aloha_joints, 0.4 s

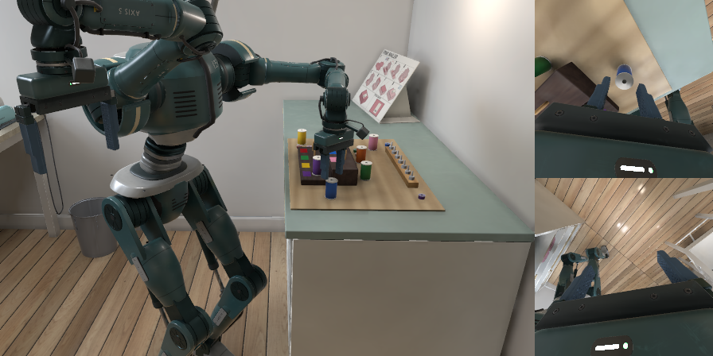R joints 122 -11 85 94 57 98 93, 340 -486 338, 0 0 -100, 0 -100 0, 110. L joints 83 53 -88 115 -96 89 -133, 410 208 84, 0 0 -100, -27 -96 0, 47. Torso joints 372. Base. Camera 934 -822 568, -54 74 -40, 81 59 0
[1.443, 0.918, -1.533, 2.004, -1.668, 1.550, -2.330, 0.42, 2.134, -0.186, 1.475, 1.642, 0.999, 1.712, 1.616, 1.00, 0.372, 0.000, 0.000, 0.000]

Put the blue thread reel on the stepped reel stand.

[1.439, 0.919, -1.548, 2.003, -1.680, 1.531, -2.330, 0.42, 2.133, -0.186, 1.476, 1.643, 0.999, 1.711, 1.615, 1.00, 0.373, 0.000, 0.000, 0.000]
